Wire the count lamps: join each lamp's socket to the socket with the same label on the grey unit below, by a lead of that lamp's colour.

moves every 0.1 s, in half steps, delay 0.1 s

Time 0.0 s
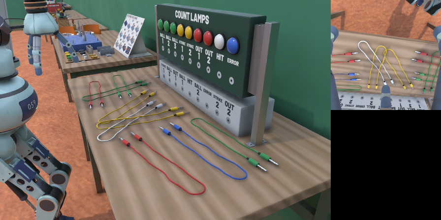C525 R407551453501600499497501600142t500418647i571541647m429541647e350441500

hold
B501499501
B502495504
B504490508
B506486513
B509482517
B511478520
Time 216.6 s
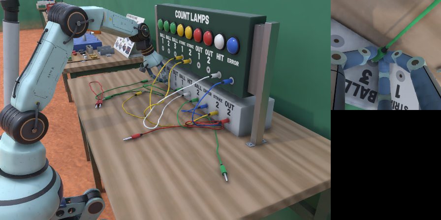C525 R491604560538591515453506588009t500476645i504503646m490502647e416524484

R479500483t500491501i518509500m489508499
R475498484t500496501i520509500m490508499
R478500489t500502501i511506501m495506500
R487502493t500507501i503502501
Rt500507500
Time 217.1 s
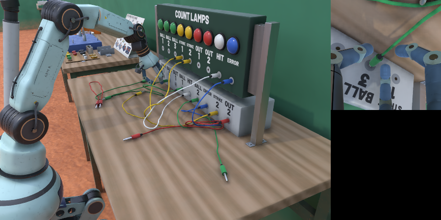C525 R486604557538591515453506588036t500471646i522512646m480511646e413521481

hold
Rt500502500
Rt500504500i497498500m504498500
R498500500i497498500
R496500499t500504500i496498500m504498500
Rt500504500i496498500m504497500
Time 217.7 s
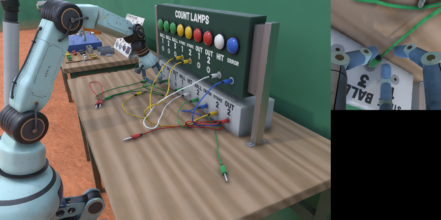C525 R486604556538591515453506588026t500479646i519511646m482511646e413521481

Rt500504500m504497500
Rt500504500i496498500m504497500
Rt500504500i496498500m504498500
Rt500504500i496498500m504498500
Rt500504500i496498500m504498500
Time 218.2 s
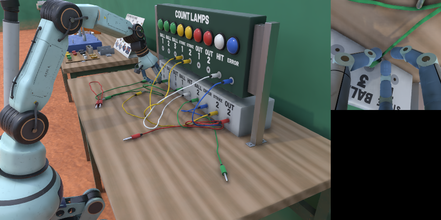C525 R485604556538591515453506588014t500485646i514508646m487507647e413521480

R502500500t500504500i496498500m504497500
R505500503t500505500i496497500m505497500
R511500506t500505500i496497500m505497500
R517500508t500501500i495497500m505497500
R522502511t500500499i494496499m500500499
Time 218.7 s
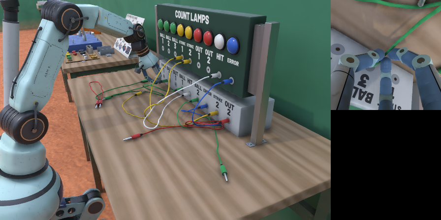C525 R486603557538591515453506588004t500489647i510506647m494504647e413521481

R526504514i493496499
R526504512i491496498
R530504512i490495497m494499502
Rt500507497i487493492m502495498
R513504507m503494498
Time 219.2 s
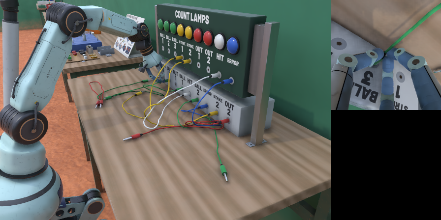C525 R491603559538591514453506588003t500487647i509505650m497506645e416524484

Ri488493492m505493496
Rt500508497i487492492m506492496
R509504506i487492492
R505504503t500503498i493496494m501495498
R500504502t500495499i504502497m491501500
R498504500t500489500i512507498m485505501
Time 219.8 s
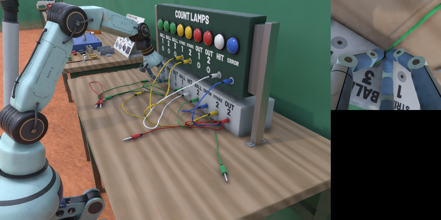C525 R491603559538591514453506588003t500487646i507505648m496506646e416524484

R495502497t500489500i514508499m485506501
R483490492t500491501i511506501
R466476485t500497501
R446460474
R431446467t500501500
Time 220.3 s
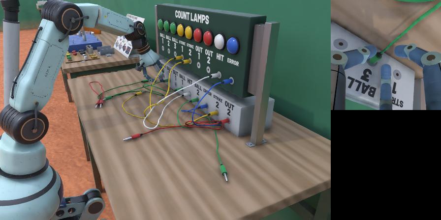C525 R486600556538591515453506588031t500475647i520512647m480512646e413521481

R420438463
R416442460500498502500
R417456456500490502500
R422472453500482500500
R438498456500474500500
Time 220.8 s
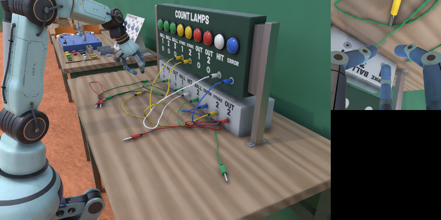C525 R464586545538591517448505585031t500476647i521512647m480512646e400511463

R455522462500470502500
R472540470500470502500
R485552476500470500500
R504562491500480500500
R520562502500490500500
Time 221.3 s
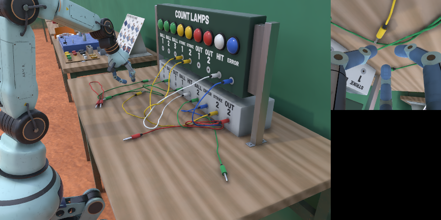C525 R455595537533591527427506569031t500476647i521512647m480512646e392508451

R521552508
R515536507
R507518504
hold
hold
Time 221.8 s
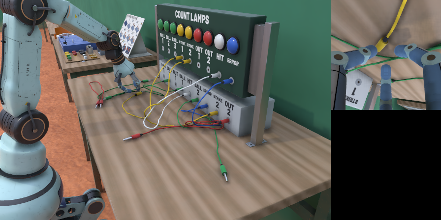C525 R459605539532591528426506567031t500476647i521512647m480512646e396509457

hold
Rt500488500i491495500m507496500
hold
hold
hold
hold
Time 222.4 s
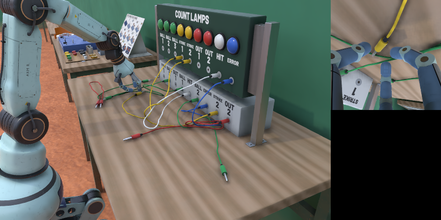C525 R459605539532591528426506567028t500465647i513508647m485509647e396509457

hold
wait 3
R502516502t500505500i496497500m504498500
R504530503
R504532503t500505500i495497500m504498500
R500526500t500505500i495497500m504497500
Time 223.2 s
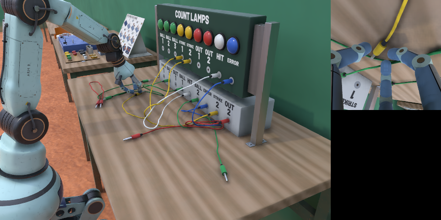C525 R459609539532591528426506567021t500468647i510505647m489507647e397510459

R498516500t500505500i495498500m504497500
R500508500t500505500m504497500
Rt500505500m506497499
Rt500505500
Rt500507497i493496495m512494493
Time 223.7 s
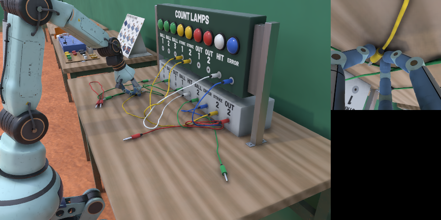C525 R459612539532590528426506567010t500474647i502502646m490504648e398510460

Rt500522489i475486479m530484476
Rt500535478i463479457m541477454
Rt500537475i461478450m543477448
R498500502
R490486498m543479449
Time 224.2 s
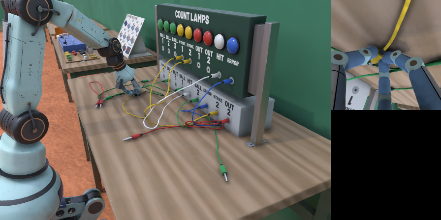C525 R459612539532591528426506567004t500478645i501501644m492501646e398510460

R481464492t500533479i463478456m542480453
R470436488t500528484i467480465m538482462
R466416489502502500500t500524487i470482470m536483467
R474410509500510500500t500526485i468481467m537482464
R487416532500518502500t500530482i465479460m540481458
